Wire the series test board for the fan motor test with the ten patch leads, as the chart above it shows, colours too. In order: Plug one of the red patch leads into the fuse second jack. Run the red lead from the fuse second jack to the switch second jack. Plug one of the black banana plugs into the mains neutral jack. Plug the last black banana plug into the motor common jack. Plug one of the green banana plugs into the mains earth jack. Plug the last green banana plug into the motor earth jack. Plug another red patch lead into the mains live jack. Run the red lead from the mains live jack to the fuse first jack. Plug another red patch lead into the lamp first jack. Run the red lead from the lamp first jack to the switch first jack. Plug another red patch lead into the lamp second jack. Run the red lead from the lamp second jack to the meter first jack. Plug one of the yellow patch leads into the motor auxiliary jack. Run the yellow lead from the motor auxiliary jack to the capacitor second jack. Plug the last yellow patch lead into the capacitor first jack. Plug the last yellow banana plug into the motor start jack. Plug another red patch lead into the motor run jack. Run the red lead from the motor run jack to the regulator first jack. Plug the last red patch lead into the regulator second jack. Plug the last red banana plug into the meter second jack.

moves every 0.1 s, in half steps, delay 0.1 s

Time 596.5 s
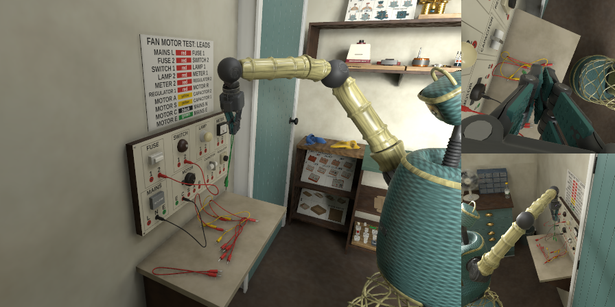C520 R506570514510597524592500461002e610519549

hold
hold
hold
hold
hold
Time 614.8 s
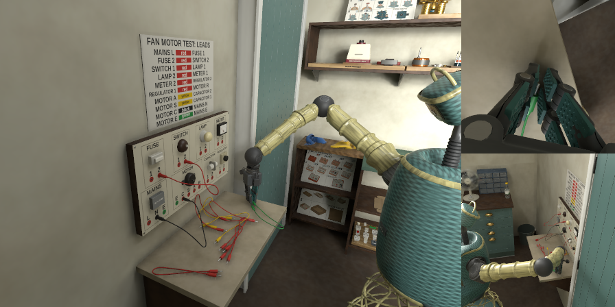C520 R531675559500600500591500541010e624564612

R464490510503460500500e483512498
R464496510503458503500e484516499
R465506511503460503500e483516498
R465510508503464503500
R475516506501478501500
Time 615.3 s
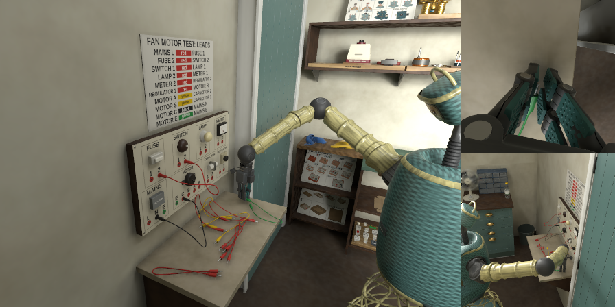C520 R520673563498600502569500572010e620567611

R487518505500492503510
R496510504500498503505
R499502501500500500500
hold
R501498499504500504500
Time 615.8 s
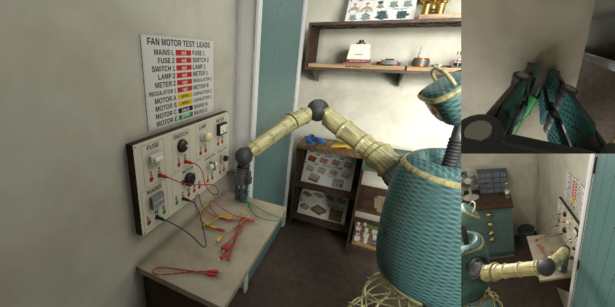C520 R518676564498600502564500577015e618569611

R507494496519500523500
R511488488535502544500
R515484484543500551500e507404446
R515488484541500550500e485390414
R514492485538500547500e467398395
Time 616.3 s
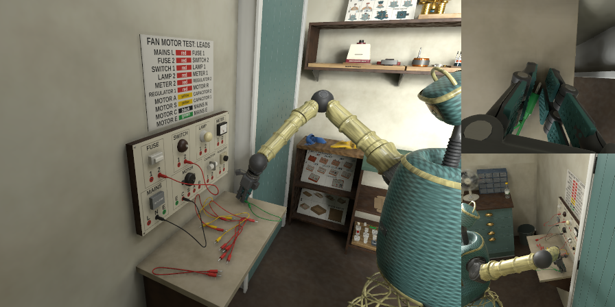C520 R520674562468591527564500577015e620556605

R517494485538500547505e456436409
R517496485540500548500e446486441
R517498485541500550500e434520457
R514500485540500548500e419538454
R514500483538498547500e411550446
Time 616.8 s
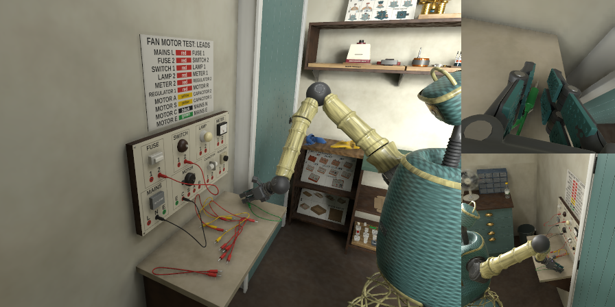C520 R524673559436554555564499576020e608545585

R511502486527498536500
R505502491513500518500
hold
hold
hold
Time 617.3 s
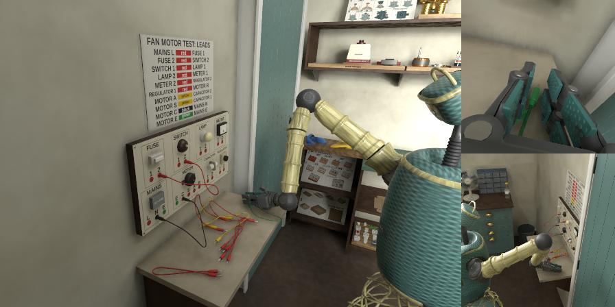C520 R526673557427530561564500577020e594552577

hold
R500500500
R501502501
hold
R500500500
hold
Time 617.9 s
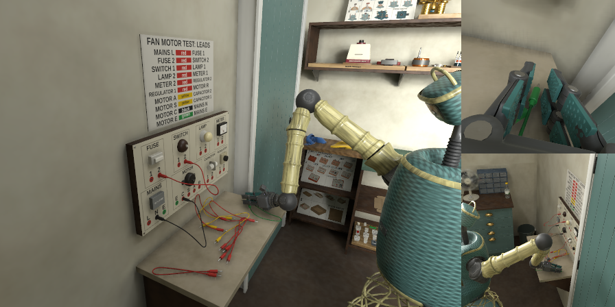C520 R526674557427530561564500577020e594552577

hold
hold
hold
R500502500499504499500
R501502499497508497479
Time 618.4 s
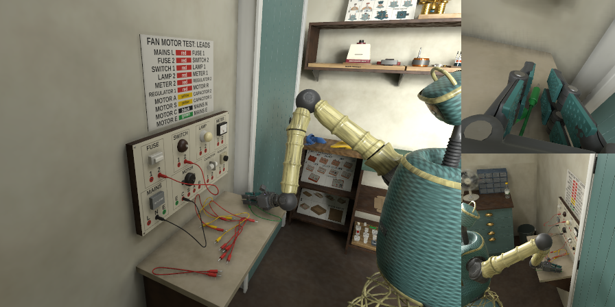C520 R526674557427530561564500577020e594552577

R501502499499508499500
hold
hold
hold
hold
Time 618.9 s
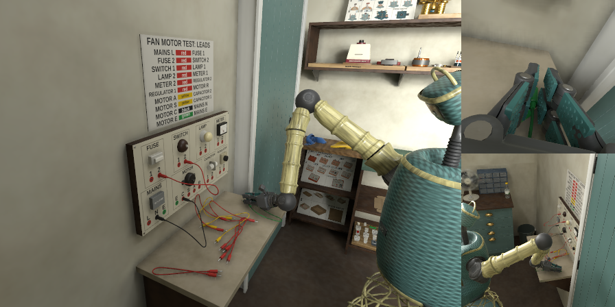C520 R526674557430531564568500574010e593552576

R506472497
R511438494e543452504
R514402491499504499500e564430505
R512384490500508497500e576418501
R508376488500510497500e579418495
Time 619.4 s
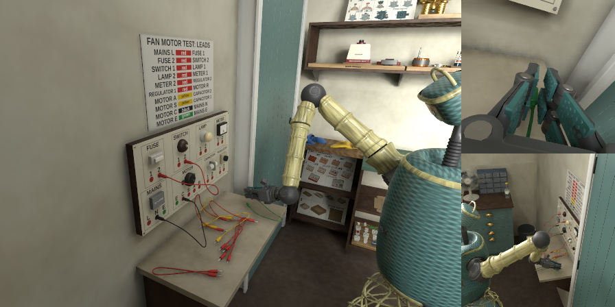C520 R528662556431532564568501573010e602543577

R505376489499512499500e580424491
R505374491499514499500e579428486
R504376493500514500500e573438484
R500374492500516500500e569442480
R500376492500518500500e562448476
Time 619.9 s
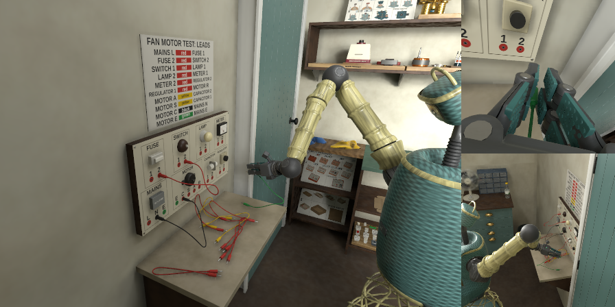C520 R529628553438534571575500566010e623523575

R501376490500518500500e557454474
R501374493503518500500e553458473
R500374494503516500500e549462472
R500376492501516501500e546466472
R501376493500514500500e544470473
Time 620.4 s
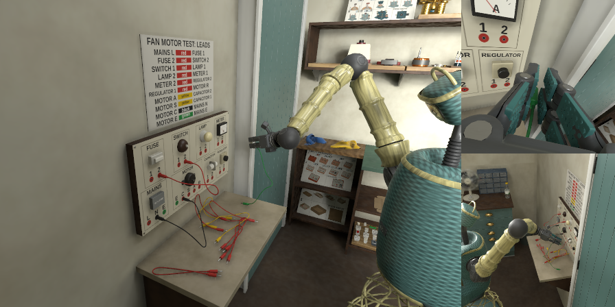C520 R530594552450534580585500553010e639511568

R500378494500512500500e543474477
R500386497e541480483
R501404496501504501500e534484488
R510442487501506501500
R519480474503510500500
